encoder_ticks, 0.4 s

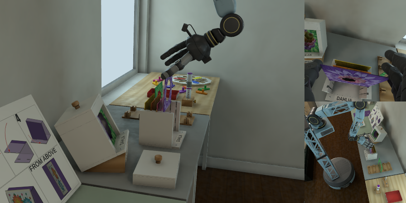R joints 36 67 -2 136 -15 -75 75, 529 -289 294, 75 -28 -60, -25 -96 14, 130, tips 0 -84 176, 30 72 180, 0 70 180, -30 87 176. Torso joints 854. Camera 766 1013 533, -13 -95 -27, -99 13 4
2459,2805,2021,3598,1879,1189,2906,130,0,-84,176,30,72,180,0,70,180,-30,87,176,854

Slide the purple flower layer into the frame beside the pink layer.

2460,2827,2023,3581,1880,1185,2904,115,0,-71,179,30,72,180,0,70,180,-30,67,181,854
